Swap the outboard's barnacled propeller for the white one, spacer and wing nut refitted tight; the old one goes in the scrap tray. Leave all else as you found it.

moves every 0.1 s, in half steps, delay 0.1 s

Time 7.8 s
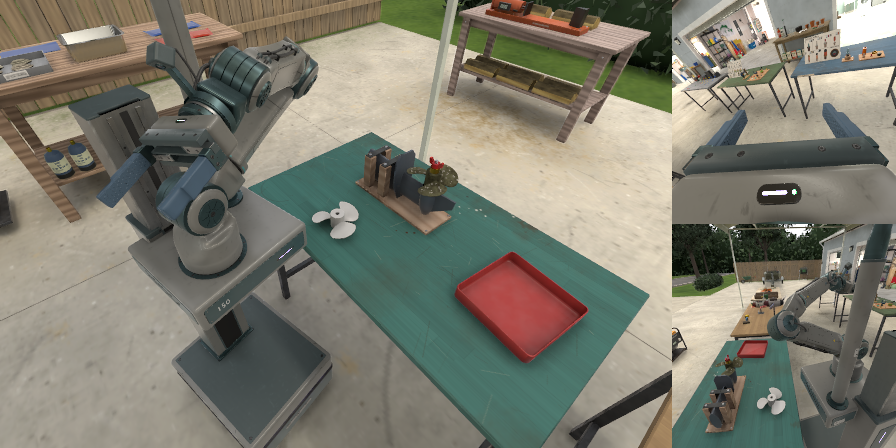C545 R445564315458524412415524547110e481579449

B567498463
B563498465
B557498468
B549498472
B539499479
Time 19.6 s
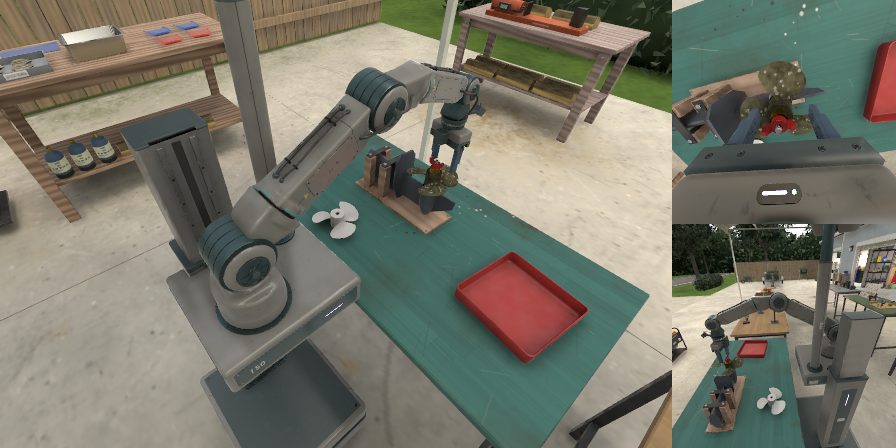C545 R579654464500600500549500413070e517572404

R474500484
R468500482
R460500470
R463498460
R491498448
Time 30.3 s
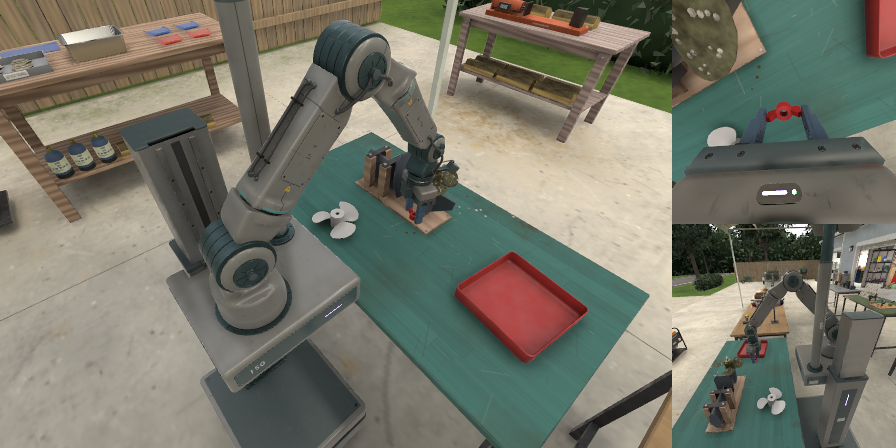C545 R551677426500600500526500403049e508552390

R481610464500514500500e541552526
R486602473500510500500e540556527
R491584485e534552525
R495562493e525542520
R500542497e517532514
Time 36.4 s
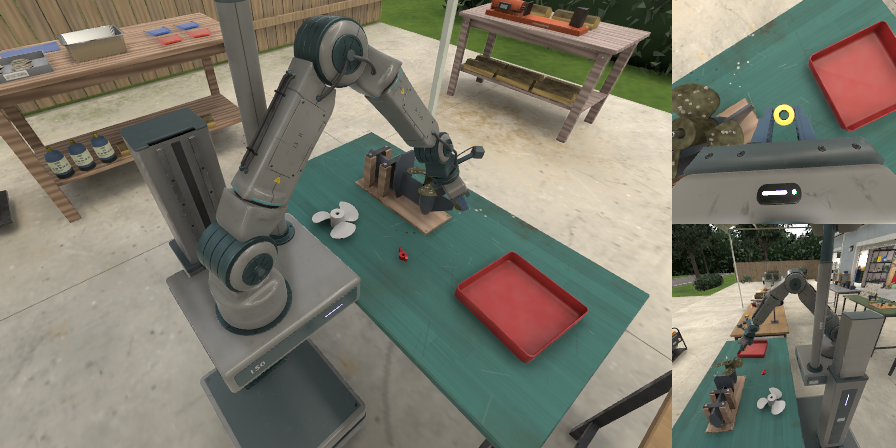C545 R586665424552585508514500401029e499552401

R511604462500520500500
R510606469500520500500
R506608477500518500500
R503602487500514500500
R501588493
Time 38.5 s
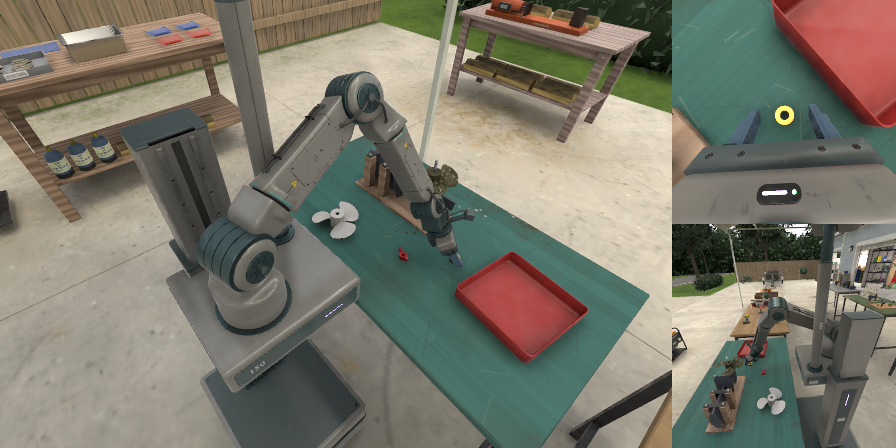C545 R588698416553585497495500400070e506573416

R496394507500506513500e489414434
R494390513502508517500e484422435
R489392520500508518500e481432441
R488394524502510520500e482442446
R488392527502510517500e481452454
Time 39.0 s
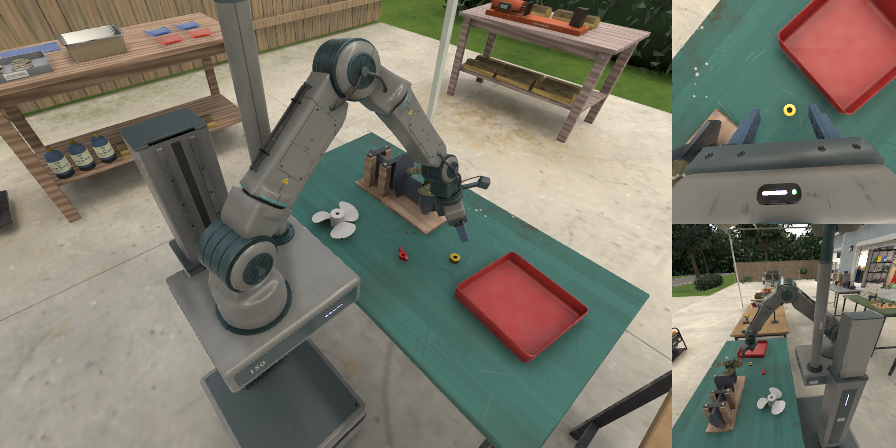C545 R586671419541591495489500401070e502554401

R486394533503510518500e481464464
R485396537503510518500
R484400544503508518500
R482404550503508518500
R479412560503508518500
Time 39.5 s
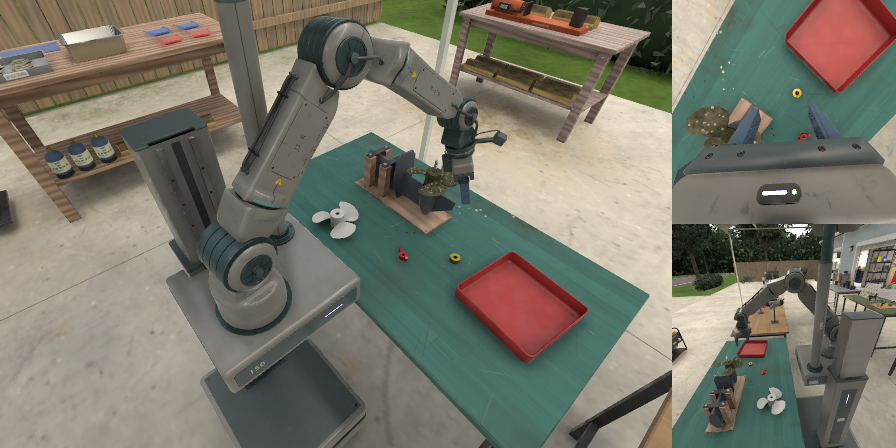C545 R583645429526596495481500402070e498547394

R477424572503510518500
R474452585503510518500
R471482592504508517500e514538545
R471524592504508517500
R473556586504508517500
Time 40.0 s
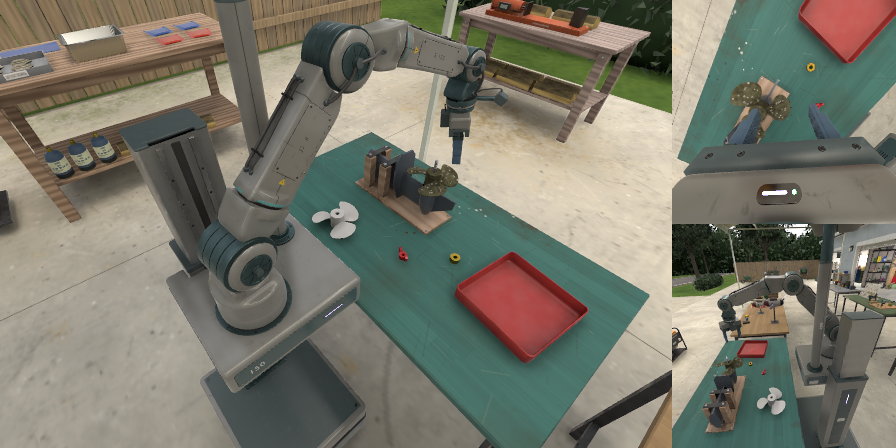C545 R577631449511599497473500404070e501555402

R477580572503508515500
R483588556504506511500
R488578537504504508500
R493564521
R498560509
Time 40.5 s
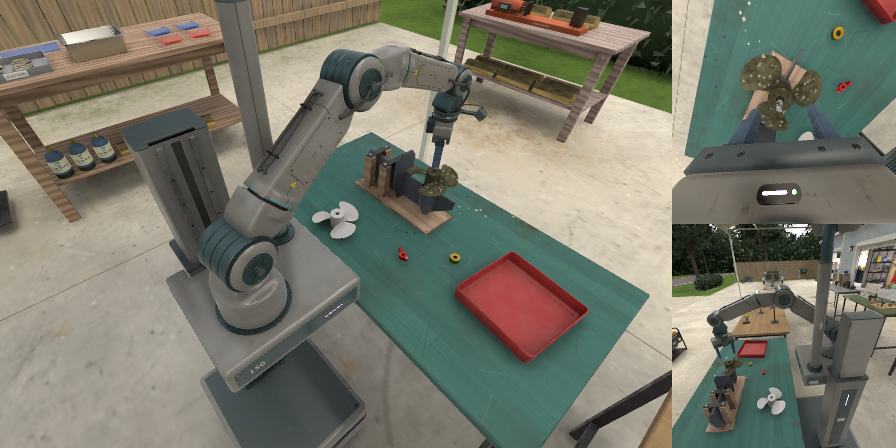C545 R572650464500600499468499405070e508568410

R497560503
R500552500e504518511
R501538498e501514511
R501520498
hold
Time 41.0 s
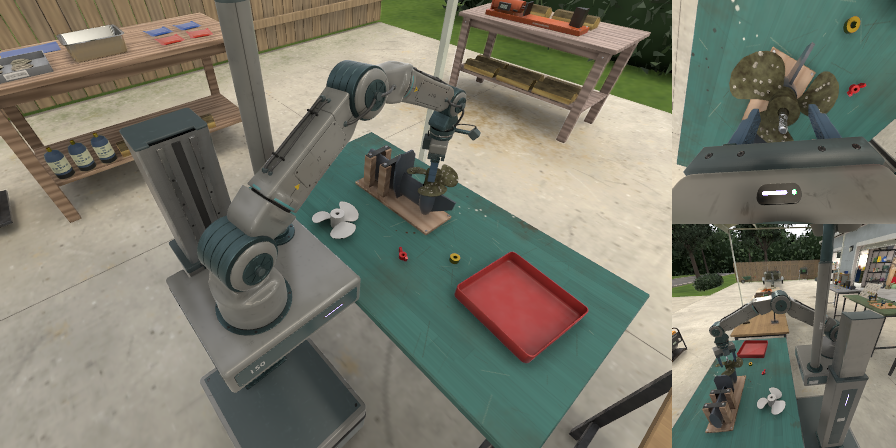C545 R572663465500600500468500405070e509572413

hold
hold
R500498500500500500460
R500500500500500500460
R498500499500500500460
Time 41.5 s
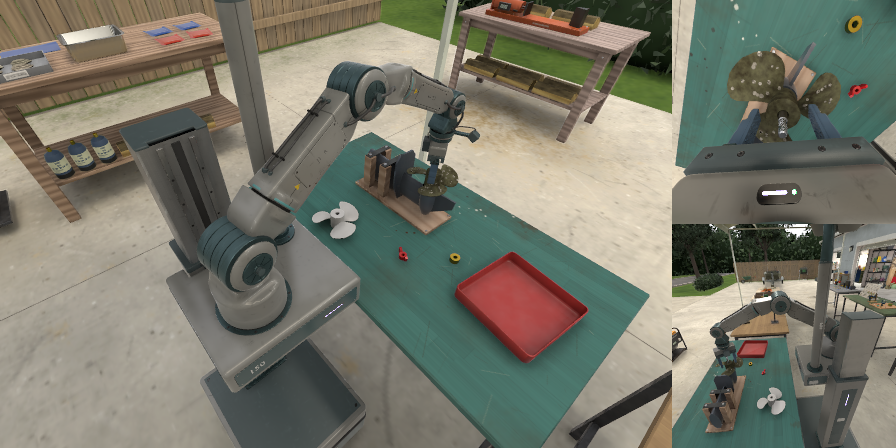C545 R572663465500600500468500405045e509572413

R498500499500500500460
R498498499500500500490
R498494499500500500490
R497490500501500498490
R497482500
R497476500
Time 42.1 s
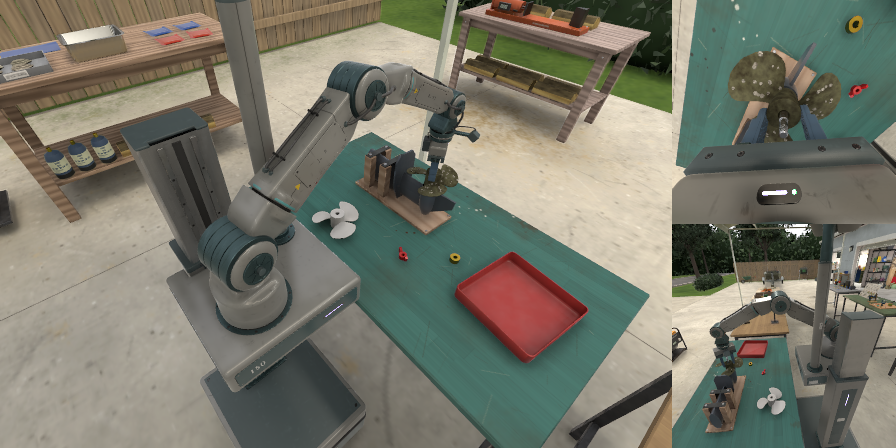C545 R572663465500600500468500405046e509572413

R497470500
R497464500
hold
hold
R497456500
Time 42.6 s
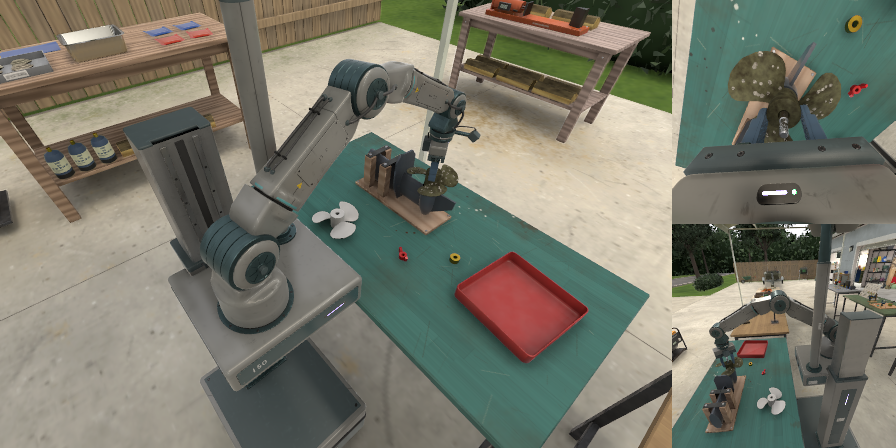C545 R572663465499600499468499405046e508570412

R497450500
hold
R497458500503500497500
hold
R497442500
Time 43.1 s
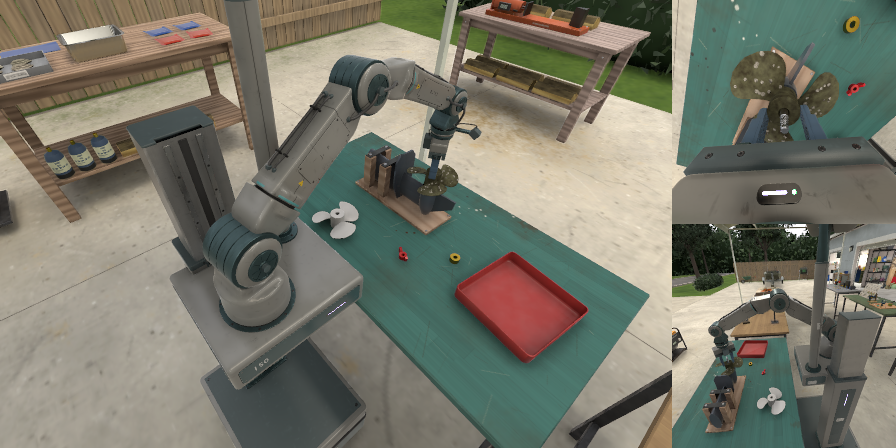C545 R572661465499600499468499405046e507569411

hold
R496476499
R492522494500500500464
hold
hold
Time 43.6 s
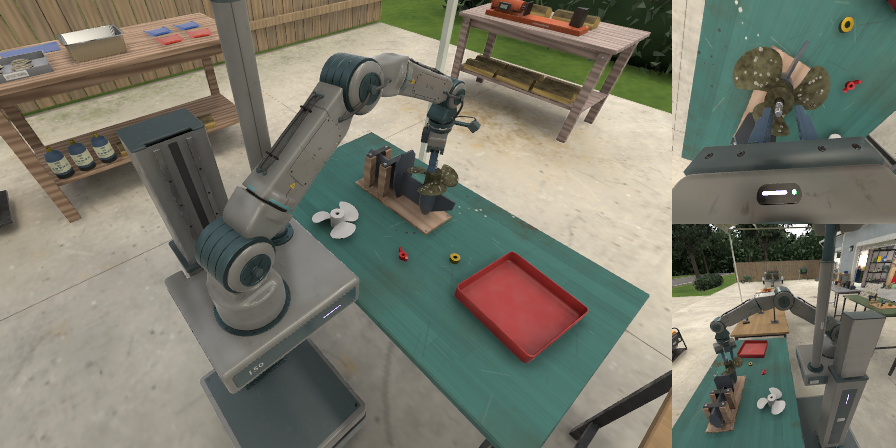C545 R571656465501600501468501405009e507568411

R503504503500500500500
hold
hold
hold
hold
R505504504503500500540
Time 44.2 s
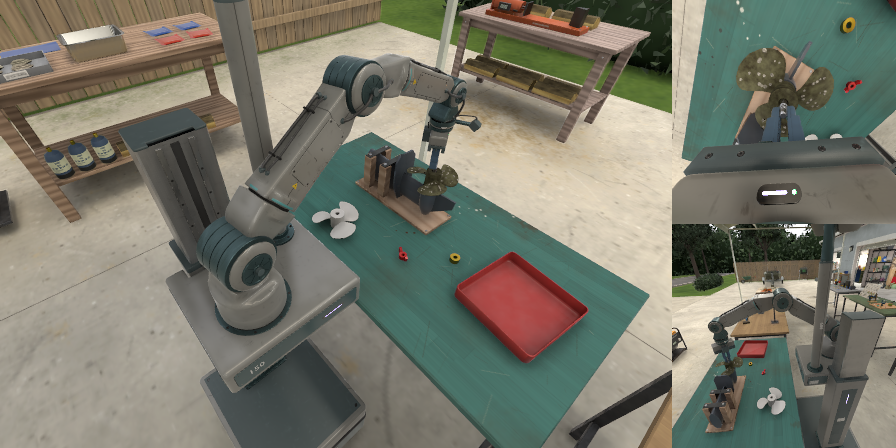C545 R571656465500600500468500405009e507569411

R505504504503500500540
R503504500500500500540
R497498497500500500521
hold
hold
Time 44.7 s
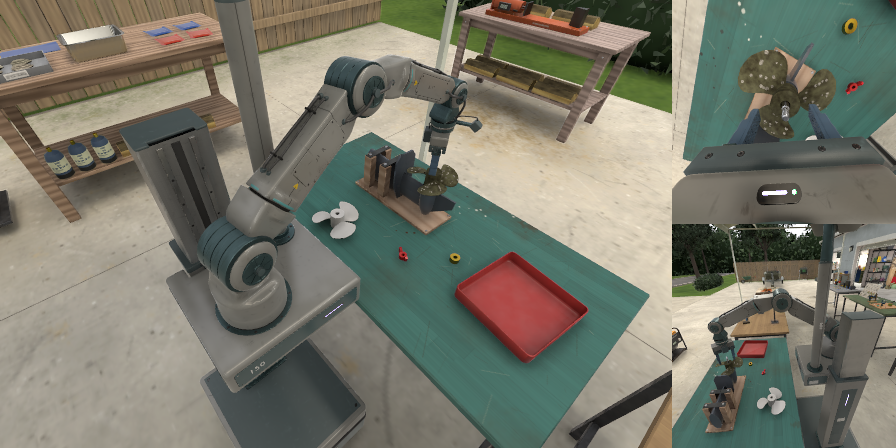C545 R572656466501600501468501405070e508569411

hold
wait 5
R500516497
R501532493
R504540493
R505532497
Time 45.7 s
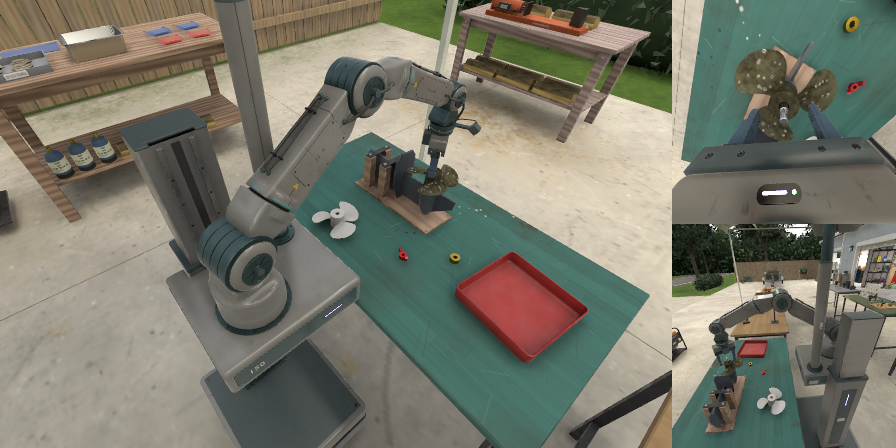C545 R572660465500600501468501405070e509570411

R501520498
hold
hold
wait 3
R499498502
hold
